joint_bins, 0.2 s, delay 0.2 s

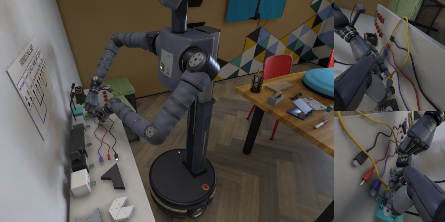R joints 81 66 -121 98 -30 10 51, 530 -293 30, 58 -4 -81, 5 100 -1, 2, tips 18 33 107, 18 55 109, 7 45 63, -10 43 56, -22 42 51. L joints 44 9 -77 91 26 -47 -25, 492 -152 37, 59 -5 -80, 8 100 0, 1, tips 17 -35 106, 18 -58 108, 6 -45 63, -10 -43 56, -22 -42 51. Torso joints 726. Base. Camera 523 799 710, -37 -74 -57, -89 46 -2

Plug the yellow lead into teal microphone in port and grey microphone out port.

127 127 129 126 129 129 127 0 128 128 128 128 128 128 128 128 128 128 128 128 128 128 128 128 128 128 128 128 128 128 0 128 128 128 128 128 128 128 128 128 128 128 128 128 128 128 128 128 128 128
